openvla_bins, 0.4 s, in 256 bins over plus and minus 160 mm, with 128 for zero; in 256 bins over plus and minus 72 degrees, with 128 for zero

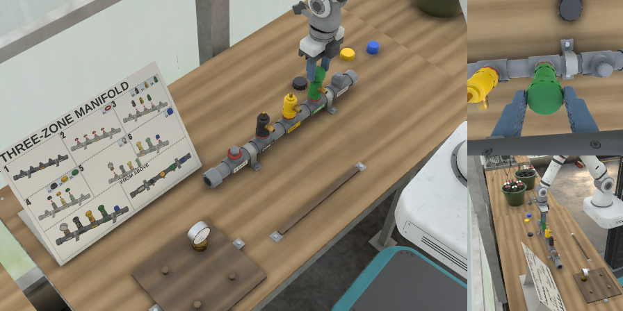R 213 -214 1518, 1 62 79, 73 -54 41, 42. Base. Camera 1228, 0 -61 -79

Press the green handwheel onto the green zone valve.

128 129 129 128 127 128 73 128 128 128
